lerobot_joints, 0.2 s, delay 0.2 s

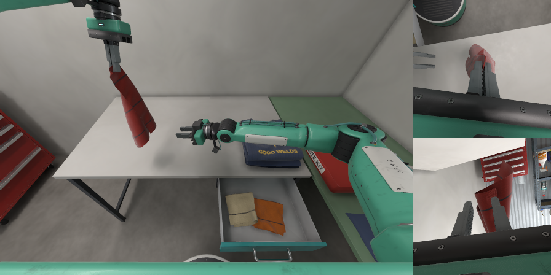R joints 77 28 -96 99 76 -8 1, 616 112 1019, 29 91 -30, -95 30 0, 29. L joints 129 29 -124 67 128 -112 10, 628 289 1285, -31 12 -94, 33 94 1, 2. Torso joints 676. Base. Head 0 45. Camera 138 1 1469, 70 0 -71, 0 -100 0
{"right_j1.pos": 77.4, "right_j2.pos": 27.8, "right_j3.pos": -96.2, "right_j4.pos": 98.5, "right_j5.pos": 75.8, "right_j6.pos": -7.5, "right_j7.pos": 0.9, "right_grip.pos": 27, "left_j1.pos": 129.4, "left_j2.pos": 28.5, "left_j3.pos": -124.3, "left_j4.pos": 66.9, "left_j5.pos": 128.4, "left_j6.pos": -111.8, "left_j7.pos": 10.0, "left_grip.pos": 2, "t1.pos": 675.7, "forward.pos": 0.0, "left.pos": 0.0, "turn_left.pos": 0.0, "pan.pos": 0.1, "tilt.pos": 45.0}

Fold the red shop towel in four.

{"right_j1.pos": 77.4, "right_j2.pos": 27.8, "right_j3.pos": -96.2, "right_j4.pos": 98.5, "right_j5.pos": 75.8, "right_j6.pos": -7.5, "right_j7.pos": 0.9, "right_grip.pos": 27, "left_j1.pos": 129.5, "left_j2.pos": 28.6, "left_j3.pos": -124.3, "left_j4.pos": 66.9, "left_j5.pos": 128.5, "left_j6.pos": -111.8, "left_j7.pos": 10.1, "left_grip.pos": 2, "t1.pos": 675.7, "forward.pos": 0.1, "left.pos": 0.0, "turn_left.pos": 0.0, "pan.pos": 0.1, "tilt.pos": 45.0}
